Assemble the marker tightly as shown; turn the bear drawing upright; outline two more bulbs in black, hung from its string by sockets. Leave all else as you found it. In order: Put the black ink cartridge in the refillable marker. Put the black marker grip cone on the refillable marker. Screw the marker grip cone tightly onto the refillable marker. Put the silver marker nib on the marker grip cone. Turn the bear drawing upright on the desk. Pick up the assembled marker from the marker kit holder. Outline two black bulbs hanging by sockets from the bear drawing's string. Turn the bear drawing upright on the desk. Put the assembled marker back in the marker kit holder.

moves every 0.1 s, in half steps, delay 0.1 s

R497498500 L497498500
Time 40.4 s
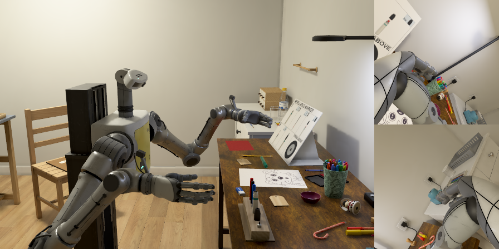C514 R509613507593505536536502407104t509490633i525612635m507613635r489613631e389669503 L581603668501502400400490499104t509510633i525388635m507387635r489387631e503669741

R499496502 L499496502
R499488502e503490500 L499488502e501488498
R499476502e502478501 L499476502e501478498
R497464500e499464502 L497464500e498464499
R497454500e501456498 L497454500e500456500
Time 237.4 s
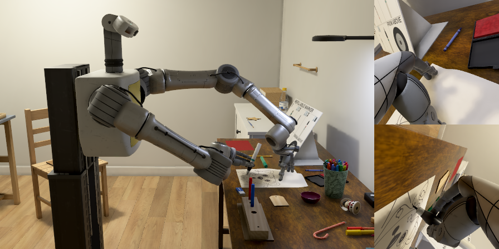C514 R571651650592536515478516596014t516535633i524565635m507565635r488563631e519611535 L611659641502600502447503415104t509508633i526387635m507389635r489456571e541553654

R494500498t496529488 Lm499502502
Rt496529488
R498498499t496529488
R500494500t496529488 Lm499501501
R500492500t496529488
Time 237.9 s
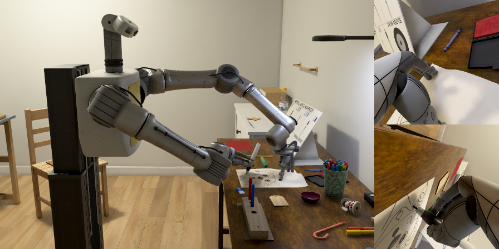C514 R570651650592536515478516596014t516534633i524565635m508565635r488563631e518611535 L611659640502600503447503415104t509508633i526387635m507389636r489456571e541552654

R500492503t495529488
R501494506t495529488r501496499
R500494510t495529488
R498496509t495529488 Lm499500500
R499498504t495529488 Lm499500500
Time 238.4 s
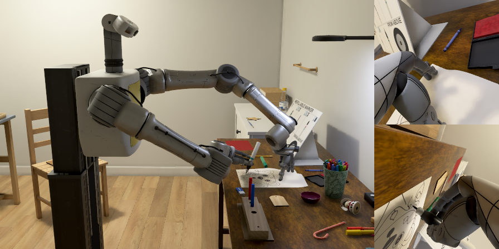C514 R570650652592536515478516596014t516534633i524565635m508565635r489563631e519610536 L611659640502600503447503416104t509508633i526387635m507389636r489456571e541552654

Rt495529488 Lm500499500
Rt495529488
Rt495529488
Rt495529488
Rt495529488
Rt495529488
R501500498t495529488
Rt495529488
Rt495529488
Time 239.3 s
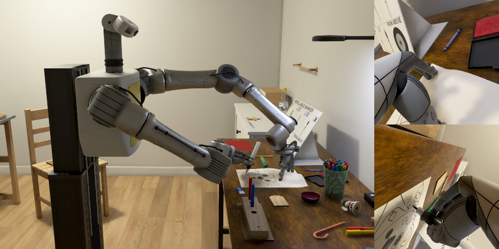C514 R571650652592536515478516596014t516534633i524565635m508565635r489563631e519610537 L611659640502600502447503415104t509508633i526387635m507388635r489456571e541552654

Rt495529488
Rt495529488
Rt495529488 Lm500499500
Rt495529488r500495498
Rt495529488
Rt495529488 Lm500500501
Rt496532486i498482493m499490496
R497498500496500495500t496535484i498481492m499490495 Lm500501501
R493500502494498488500t496535484i498480492m499489495 L497510500
R491500506492496481500t496535484
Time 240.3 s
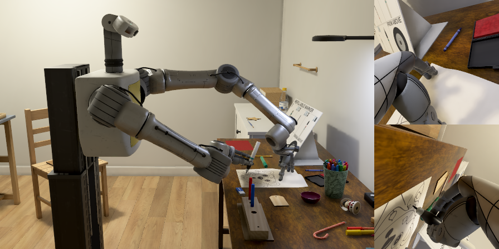C514 R570650652593534514479518596014t516535633i525565635m507565635r489563631e519610537 L611659640502600502447503415104t509508633i526387635m507386635r489456571e541553654

R489502504489496479500t496535484e505488514 Lm500502501
R489502504487496477500t496535484i496481492e512474517
R492500504489496479500t496536484e511476516
R492500504492496484500t496535484
R494500501494498488500t496535484
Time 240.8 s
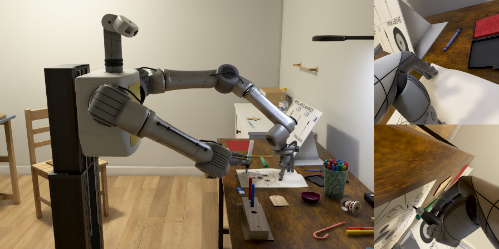C514 R568650654597517516480531593014t516534633i524564635m508565635r489563631e520607540 L611659640502600502447503415104t509508633i526387635m507386635r489456571e541553654

R497500500t496535484
Rt496535484
Rt496535484 Lm500503500
Rt496535484
Rt496535484
R500502497t496535484
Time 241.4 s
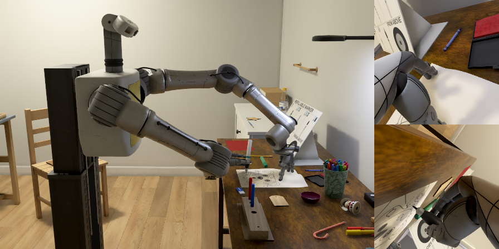C514 R568650654598514516480533592014t516534633i524564635m508565635r489563631e519607542 L611659641502600502447503415104t509508633i526387635m507387635r489456571e541553654

R498504496t496535484
R498504496t496535484
R498504499t496535484 Lm499503501
Rt496535484
Rt496535484 Lm500504502
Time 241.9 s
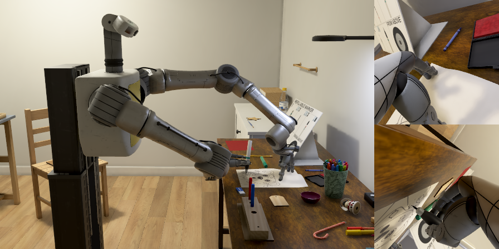C514 R568651654598514516480533592014t516534633i524564635m508565635r489563631e519608541 L611659641501600502447502415104t509508633i526387635m507387635r489456571e541553654

R498500499t496535484
Rt496535484
Rt496535484
Rt496535484
Rt496535484
R500500500t496535484
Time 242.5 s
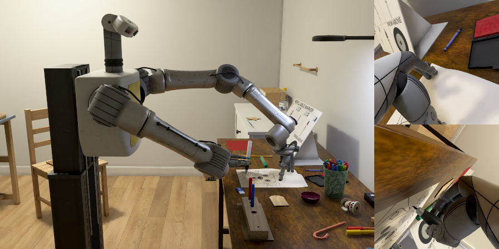C514 R568651654598514516480533592014t516534633i524564635m508565635r489563631e519608541 L611659641502600502447503415104t509508633i526387635m507387636r489456571e541553654

Rt496535484
R498500503t496535484i498481492
R495500504t496535484 Lm499504501
R492500504t496535484
R490500503t496535484
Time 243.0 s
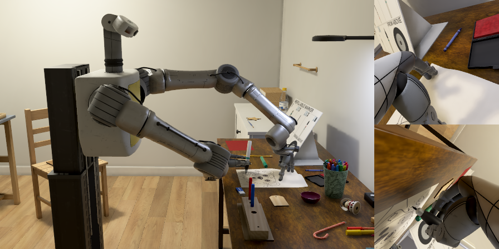C514 R567651654598514516480533592014t516534633i525564635m508565635r489563631e519608542 L611659641502600502447503415104t509508633i526387635m507387636r489456571e541553654

R490500503500500500500t496535484i497482493
R490500500t496536484
R490498497t496536484
R491498496t496536484
R491500496t496535484 Lm500505500
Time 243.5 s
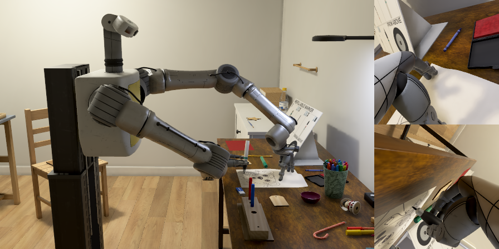C514 R565651655598514516480534592014t516534633i525564635m508565635r489563631e518608542 L611659641502600502447503416104t509508633i526387635m507387636r489456571e542553654

R492500494t496535484
R492500494t496535484
R492500494t496535484 Lm500504501
R492500494t496535484
R492500494t496535484
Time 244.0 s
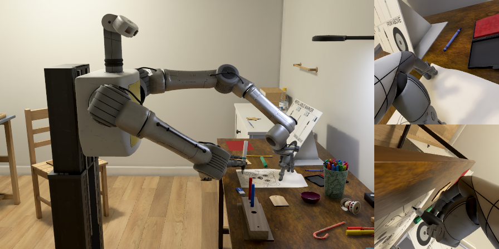C514 R563651654598514516480534592014t516534633i525564635m508565635r489563631e518609541 L611659641502600502447502415104t509508633i526387635m507387635r489456571e541553654

Rt496535484
Rt496535484
Rt496535484
Rt496535484
Rt496535484
Rt496535484 Lm500504502
Rt496535484
Rt496535484
R498500496t496535484
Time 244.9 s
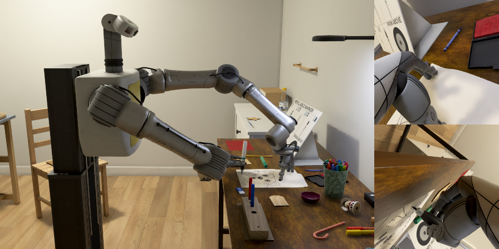C514 R562651653598514516480534592014t516534633i525564635m508565635r489563631e518609541 L611659641502600502447503415104t509508633i526387635m507387635r489456571e541553654

Rt496535484
R498494496t496535484
R500490497t496535484
R500488493t496535484 Lm500504501
R504488485t496535484
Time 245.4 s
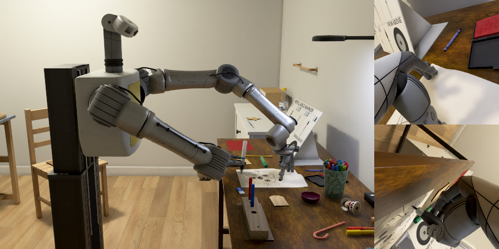C514 R562650653598514516480534592014t516534633i525564635m508565635r489563631e519609540 L611659641502600502447503415104t509508633i526387635m507387636r489456571e541553654

R507490468t496535484e515488471
R512494451t495535484 Lm500504500
R518496431t495535484i498481492
R520496417t495535484
R519496416498500499500t495535484i497482492
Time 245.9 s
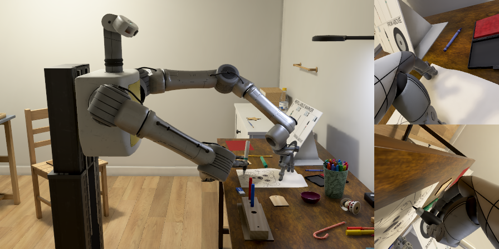C514 R564649643598514516480533592014t516534633i525564635m508565635r489563631e522607531 L611659641502600502447503415104t509508633i526387635m507387635r489456571e541553654

R517496425t496535484e511488430
R514498443t496535484i496483493e507488448
R512500459t496535484e504494462 L497508500
R507506475t496535484i497482492e497502478 Lm500504501
R504510485t496535484e496506489 L496510499
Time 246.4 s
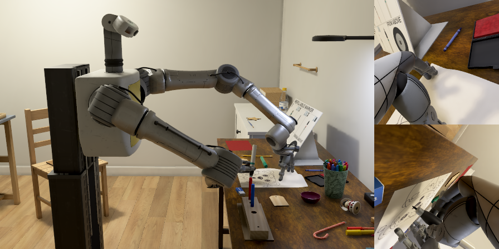C514 R568648626598514516480534592014t516534633i525564635m508565635r490563631e524605514 L611659641501600502447503415104t509508633i526387635m507387635r489456571e541553654

Rt496535484 Lm500504502
Rt496535484
Rt496535484i497482493 L497510500
Rt496535484
Rt496535484
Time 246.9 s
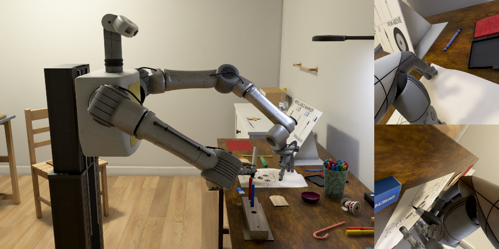C514 R569649625598514516480534592014t516534633i526564635m508565635r490563631e524605513 L611659641502600502447503415104t509508633i526387635m507387636r489456571e541553654

R500504503t496535484
R502508504t496535484
R500508503t496535484
R499504502t496535484
Rt496535484 Lm499504500
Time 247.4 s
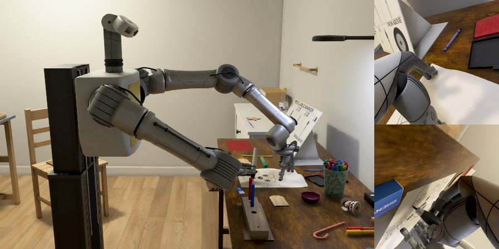C514 R569651625598514516480534592014t516534633i526564635m508565635r490563631e523606514 L611659641502600502447503415104t509508633i526387635m507387636r489456571e541553654

R500502500t496535484
Rt496535484
Rt496535484 Lm500504501
Rt496535484
Rt496535484
Rt496535484
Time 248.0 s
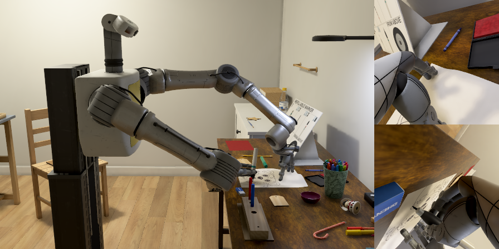C514 R569651625598514516480534592014t516534633i526564635m508565635r490563631e523607514 L611659641502600502447503415104t509508633i526387635m507387635r489456571e541553654

Rt496535484
R502502501t496535484
Rt496535484
Rt496535484
R498500496t496535484r499494498
R495500494t496535484
R494500491t496535484
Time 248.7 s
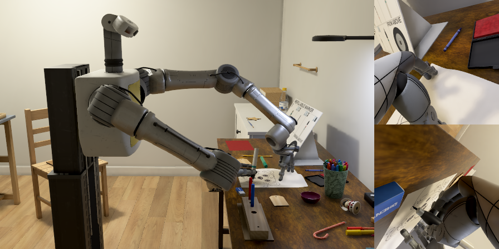C514 R569651625598514516480534592014t516534633i526564635m508565635r489564631e523607514 L611659641502600502447503415104t509508633i526387635m507387635r489456571e541553654

R493502492t496535484
R496502495t496535484
Rt496535484
R497500500t496535484
R495500504t496535484 Lm500504502
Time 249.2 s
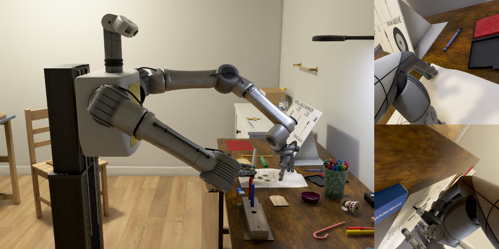C514 R569651624598514516480534592014t516534633i526564635m508565635r488563631e523607513 L611659641502600502447503415104t509508633i526387635m507387635r489456571e541553654

R494500505t496535484
R495500504t496535484
Rt496535484 Lm500504501
Rt496535484
R498500496t496535484r501494497
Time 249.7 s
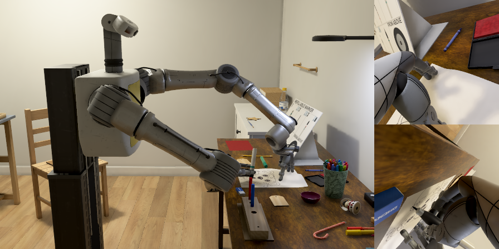C514 R568651625598514516480534592014t516534633i526564635m508565635r488563631e523607513 L611659641502600503447503415104t509508633i526387635m507387636r489456571e542553654

R496500495t496535484
R496502492t496535484i496482492
R498502493t496535484r500495498
Rt496535484
Rt496535484 Lm500504500
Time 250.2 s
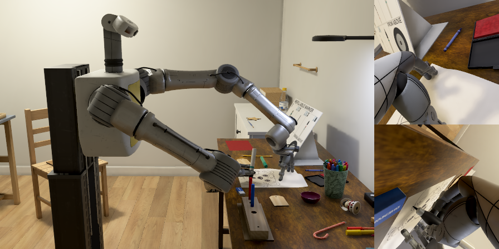C514 R567651624598514516480534592014t516534633i524564635m508565635r489563630e522607512 L611659641502600502447503415104t509508633i526387635m507387636r489456571e541553654

R501500498t496535484
R505500496t496535484
R506500495t496535484
R506500495t496535484
R505500496t496535484
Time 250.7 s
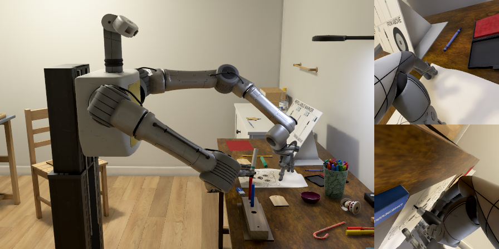C514 R568651623598514516480534592014t516534633i524564635m507565635r489563630e523607512 L611659641502600502447503415104t509508633i526387635m507387635r489456571e541553654

R505500496t496535484
R505500494t496535484 Lm500504501
R503500492t496535484
R500500490t496535484
R497500490t496535484r500496499 Lm500504502
